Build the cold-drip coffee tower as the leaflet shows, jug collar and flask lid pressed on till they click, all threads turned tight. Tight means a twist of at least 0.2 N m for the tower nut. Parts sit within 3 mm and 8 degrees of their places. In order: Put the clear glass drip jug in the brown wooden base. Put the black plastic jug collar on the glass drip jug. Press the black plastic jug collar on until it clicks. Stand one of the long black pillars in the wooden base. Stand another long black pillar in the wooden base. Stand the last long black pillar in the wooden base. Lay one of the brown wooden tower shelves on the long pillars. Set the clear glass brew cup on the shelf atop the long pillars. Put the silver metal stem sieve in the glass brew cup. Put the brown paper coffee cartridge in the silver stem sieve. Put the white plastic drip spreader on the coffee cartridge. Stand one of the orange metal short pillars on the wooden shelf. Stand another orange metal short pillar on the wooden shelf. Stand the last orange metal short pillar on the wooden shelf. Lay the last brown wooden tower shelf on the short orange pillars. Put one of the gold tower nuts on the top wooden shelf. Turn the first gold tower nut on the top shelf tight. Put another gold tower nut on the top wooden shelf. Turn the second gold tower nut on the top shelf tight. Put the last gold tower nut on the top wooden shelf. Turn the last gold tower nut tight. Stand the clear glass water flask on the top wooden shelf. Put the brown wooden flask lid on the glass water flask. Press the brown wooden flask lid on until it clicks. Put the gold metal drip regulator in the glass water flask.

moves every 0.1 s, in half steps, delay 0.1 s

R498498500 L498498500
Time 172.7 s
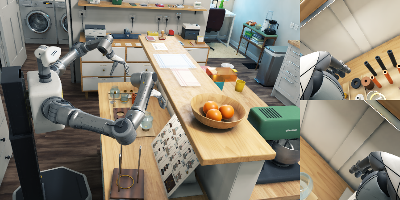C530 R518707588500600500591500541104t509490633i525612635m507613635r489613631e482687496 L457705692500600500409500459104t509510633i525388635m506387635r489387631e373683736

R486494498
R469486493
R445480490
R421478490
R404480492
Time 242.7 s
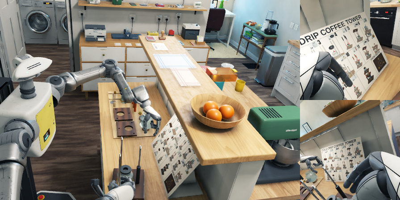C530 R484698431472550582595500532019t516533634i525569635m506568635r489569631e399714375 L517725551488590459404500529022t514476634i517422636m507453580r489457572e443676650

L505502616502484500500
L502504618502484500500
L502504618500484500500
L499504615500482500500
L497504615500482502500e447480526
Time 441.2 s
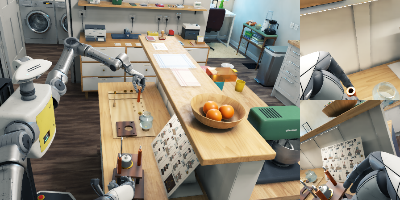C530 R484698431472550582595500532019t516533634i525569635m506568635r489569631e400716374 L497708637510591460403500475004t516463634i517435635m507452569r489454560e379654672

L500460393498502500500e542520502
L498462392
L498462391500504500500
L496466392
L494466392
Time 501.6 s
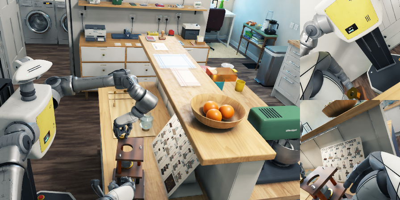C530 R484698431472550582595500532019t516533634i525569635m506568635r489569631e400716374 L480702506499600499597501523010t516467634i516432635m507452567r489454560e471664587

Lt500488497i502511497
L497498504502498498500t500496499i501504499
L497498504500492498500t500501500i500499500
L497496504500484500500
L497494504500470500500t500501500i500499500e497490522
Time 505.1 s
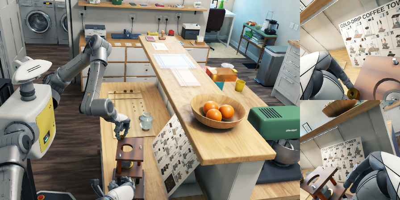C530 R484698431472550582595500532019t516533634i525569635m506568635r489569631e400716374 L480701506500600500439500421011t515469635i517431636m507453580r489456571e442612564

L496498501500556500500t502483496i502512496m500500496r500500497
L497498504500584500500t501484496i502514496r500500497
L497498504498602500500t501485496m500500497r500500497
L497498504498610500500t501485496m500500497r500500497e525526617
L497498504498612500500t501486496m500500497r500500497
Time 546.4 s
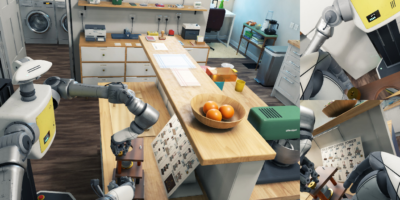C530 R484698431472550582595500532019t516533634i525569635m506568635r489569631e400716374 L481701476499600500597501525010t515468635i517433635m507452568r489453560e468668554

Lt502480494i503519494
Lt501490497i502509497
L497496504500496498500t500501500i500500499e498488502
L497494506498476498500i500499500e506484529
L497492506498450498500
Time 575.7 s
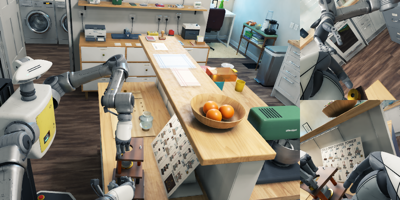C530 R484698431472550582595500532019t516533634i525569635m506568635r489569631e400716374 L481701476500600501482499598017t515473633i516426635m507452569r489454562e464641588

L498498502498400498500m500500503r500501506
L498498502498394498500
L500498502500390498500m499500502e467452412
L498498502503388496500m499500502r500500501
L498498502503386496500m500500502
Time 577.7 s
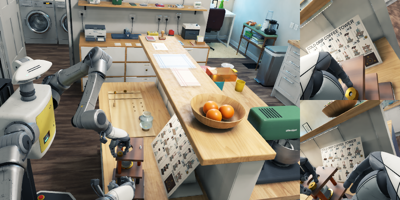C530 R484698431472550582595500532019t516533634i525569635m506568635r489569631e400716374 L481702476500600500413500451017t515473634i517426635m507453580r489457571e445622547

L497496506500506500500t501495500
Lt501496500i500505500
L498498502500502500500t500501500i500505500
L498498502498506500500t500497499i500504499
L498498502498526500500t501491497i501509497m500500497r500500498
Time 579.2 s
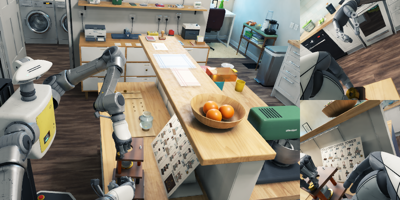C530 R484698431472550582595500532019t516533634i525569635m506568635r489569631e400716374 L481702476500600501459499591009t516467634i516431635m507453571r489456562e459632585

L500498500498598502500t500486496m500499497e561644495
L500498502499604504500t500486496r499499499
L498498502500610502500t500485496r499498499
L498498500500612502500t500486496
L498498502502614502500t500486496
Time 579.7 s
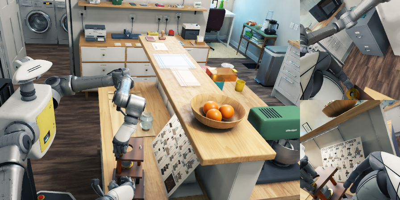C530 R484698431472550582595500532019t516533634i525569635m506568635r489569631e400716374 L481702476501600500549500587010t516467634i516432635m507452568r489454560e470660582

L496498501502594502500t500486496e493520388
L496498499502550502500t500486496
L496496501t500486496
Lt500486496
Lt500486496
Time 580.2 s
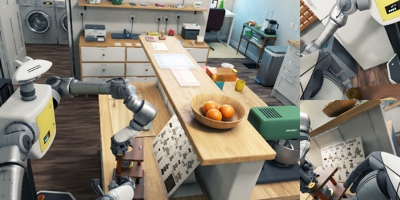C530 R484698431472550582595500532019t516533634i525569635m506568635r489569631e400716374 L481702477500600499587501550010t516467634i516432635m507452568r488453560e470666564

Lt500486496
Lt500489497i502511497
L496496499500498500500t500496499i501504499
L496496499500494500500t500501500i500499500
L496496501500492500500
L498494502500488500500i499499500
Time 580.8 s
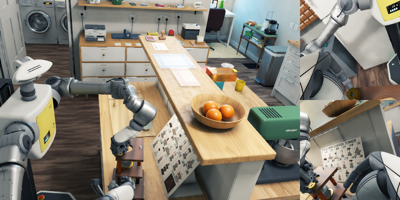C530 R484698431472550582595500532019t516533634i525569635m506568635r489569631e400716374 L481702476500600500586500552011t515469634i517431635m507452568r488453560e470666564

L498492502500454500500t500500499i500499500
L497494504500414500500t500501500i500497500e505476586
L497496508500392500500t500502500i500496500
L497496506498388498500t500502500
L496498501498394498500t500501500m500501503r500501503e472414565
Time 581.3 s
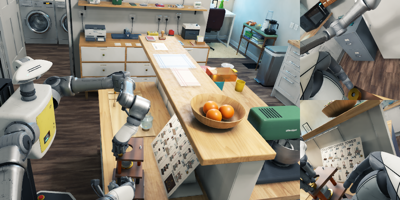C530 R484698431472550582595500532019t516533634i525569635m506568635r489569631e400716374 L481701476499600502547499588015t515471634i516428635m507452568r488453560e471661579

L496498501496398499500i500499500m500501506r501503506e460392536
L496498501496400499500m500500506r501503507
L495498503498402498500m500500504r500502507
L495498503498402498500m500500502r500501505
L497498504498394498500m500500502
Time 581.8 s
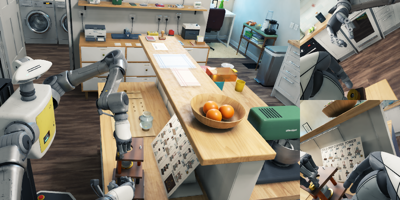C530 R484698431472549582595500532019t516533634i525569635m506568635r489569631e400716374 L481701476499600501457499590017t515472634i516426635m507452574r489456567e461636587

L498498502498388498500m500500502r500500502e470452421
L498498500501388496500m500500502
L498498500503388496500m499500502e459458386
L498498502502386498500m499500502
L499500504502386498500m500500502
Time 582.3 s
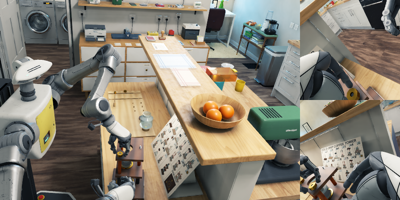C530 R484698431472550582595500532019t516533634i525569635m506568635r489569631e400716374 L481701476499600499401499514017t515472634i516426635m507453577r489456571e453624567

L497502504504386499500m500500502e460504379
L496502501504404499500m500500502e475520401
L496500501505446497500m500500502
L497500504
hold
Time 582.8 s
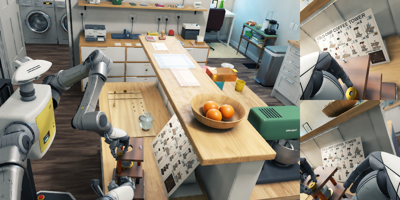C530 R484698431472549582595500532019t516533634i525569635m506568635r489569631e400716374 L481702476500600499423499436017t515472634i516426636m507453579r489456571e446624544

L497498504500500500500
L498498502500504500500t501498500i500503500
L498498502500514500500t501496500i500505500
L497498504500518500500i500505500
L497498506500514500500t501496500i500505500
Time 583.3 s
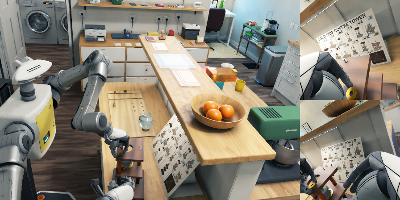C530 R484698431472550582595500532019t516533634i525569635m506568635r489569631e400716374 L481702476500600500422500437014t515471634i517428636m507453580r489456571e446624544

Li500501500
L497498504500502500500t499500500i500503499
L498498502500510500500t500494499i501508498m500500499r500500499
L498498502498532500500t501489497i502514496m500500496r500500497
L497498504498560500500t501486496i502516495
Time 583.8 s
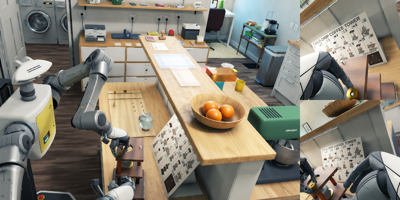C530 R484698431472550582595500532019t516533634i525569635m506568635r489569631e400716374 L481702476500600500417500445011t515468634i516430636m507453580r489456571e447624547

L497498504500586500500t501487496m500500496r500500497
L497498504500604500500t501486496i502516495m500500497r500500497e540518599
L497498504498612502500t501486496m500500497r500500497
L497498504498612502500t501486496m500500497r500500497e542542610
L497498504498612502500t501486496m500500497r500499497
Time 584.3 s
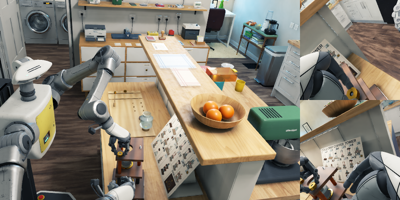C530 R484698431472550582595500532019t516533634i525569635m506568635r489569631e400716374 L481702476500600501402500519009t516467634i516432635m507453574r489456566e455627569

L497498504498610502500t501486496m500500497r500499497e530548581
L497498504498606502500t501486496m500500497r500499497
L498498502498600502500t501487496m500500497
L498498502496596501500t501487496m500499498r500499498e537584522
L498498502498594502500t501487496m500499498e550628504
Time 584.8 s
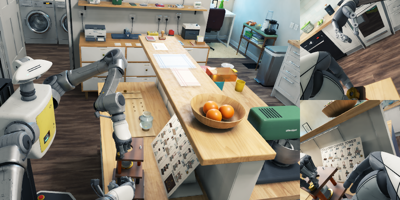C530 R484698431472550582595500532019t516533634i525569635m506568635r489569631e400716374 L481702476501600501461499592009t516467634i516431635m507453570r489455562e462638587

L500498502499598504500t501486496r500498499
L498498502499606504500t501486496
L496498501500612502500t500486496
L498498502502612502500t500486496
L496498501502584502500t500486496
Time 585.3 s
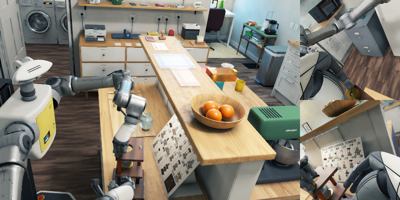C530 R484698431472550582595500532019t516533634i525569635m506568635r489569631e400716374 L481702476501600500550500586009t516467634i516432635m507452568r489453560e471664579

L496498501502542502500t500486496
Lt500486496
Lt500486496
Lt500485496
Lt500485496
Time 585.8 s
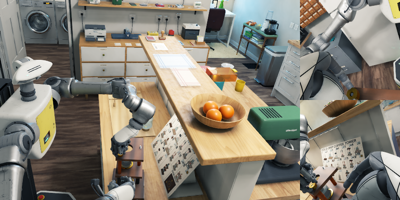C530 R484698431472550582595500532019t516533634i525569635m506568635r489569631e400716374 L481702476499600500579501561010t516468634i516432635m507452568r489453560e471668568

Lt500485496
L495496503t500485496
Lt500485496
Lt500485496i502514496
Lt500485496
Lt500485496
Lt500489497i502510497
L497498504500496500500t500497499i500503499
L497496504500492500500t500501500i500499500
L495494503500482500500e500488516
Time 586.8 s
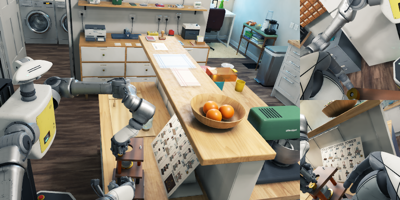C530 R484698431472550582595500532019t516533634i525569635m506568635r489569631e400716374 L481702476499600500578500562010t515468634i516432635m507452568r489453560e471668568

L497494504500464500500t500501500i500499500
L497494504500430498500
L497494504498402498500t500503500i500497500
L497494504498392498500i500496500e484436580
L497496504496392499500
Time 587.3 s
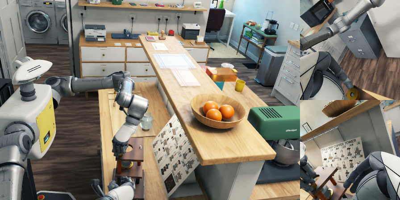C530 R484698431472549582595500532019t516533634i525569635m506568635r489569631e400716374 L481701477500600502540499591014t515471634i516429636m507452568r489453560e471662581

L496498501496394499500i500499500
L494498501498398500500m500501506r500502505
L496498501498394498500m500502508r500503507
L498498502498390498500m499501509r500503507
L498498500498388498500m500500502r500501506e478450430
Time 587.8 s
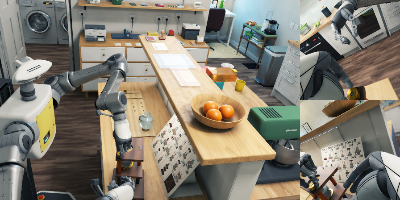C530 R484698431472549582595500532019t516533634i525569635m506568635r489569631e400716374 L481701477499600501448499585017t515473634i516426636m507453572r489455564e464642588

L498500500501388496500m500500502
L498502500503388496500m500500502r500500503
L498502502503390496500e467466386
L498502502503424496500m500500502
L496498501503466496500m500500502
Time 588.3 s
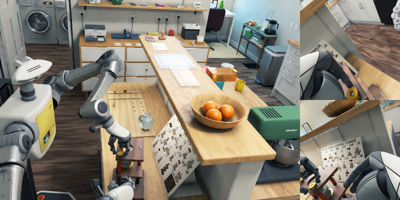C530 R484698431472550582595500532019t516533634i525569635m506568635r489569631e400716374 L481702477499600499400499501017t515473634i516426636m507454578r489456571e457630566

L497498504m500499502
hold
Lt500499500i500502500
L498498502500504500500t501495500i500505500
L498498502500508500500i500506500
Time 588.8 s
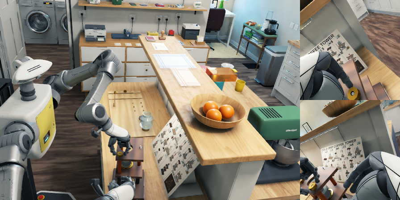C530 R484698431472550582595500532019t516533634i525569635m506568635r489569631e400716374 L481702477500600500401500486017t515473634i516426636m507453580r489456571e455629561

Lt501495500i500506500
L497498504500504500500t501496500i500502499
L497498504500504500500t500498499i500505498
L498498502500504500500t500492498i501510497m500500498r500500498
L498498502500524500500t501487496i502516496m500500496r500500497
